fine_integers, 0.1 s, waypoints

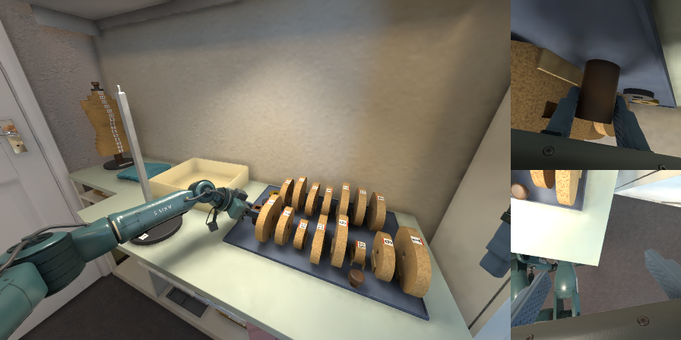R 300 -358 222, 0 0 -100, 0 -100 0, 110. L 634 11 48, 36 -74 -57, 90 44 0, 38. Base. Head 2 24. Camera 122 3 430, 91 3 -41, 3 -100 0
30049,-35826,22170,31405,-11,-10,11000,63428,1127,4814,11860,19111,-6256,3811,0,0,0,324,4187

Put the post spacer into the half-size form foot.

30049,-35831,22247,31404,-11,-9,11000,63427,1126,5613,11858,19112,-6255,3372,33,31,0,298,4201
